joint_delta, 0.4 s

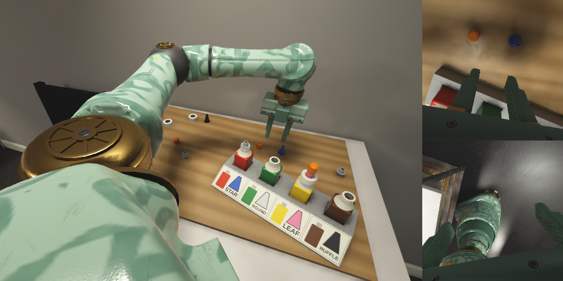R joints 144 70 -114 123 -108 122 -158, 366 -319 267, 0 1 -100, -22 -98 -1, 110. L joints 93 65 -85 96 124 -110 106, 487 393 113, -1 0 -100, 63 -77 -1, 35. Torso joints 314. Base. Head 63 42. Camera 112 75 497, 33 66 -67, 89 -45 0

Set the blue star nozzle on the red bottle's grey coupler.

R502500501500501503499500 L464412480351437583400500 T499 B500500500
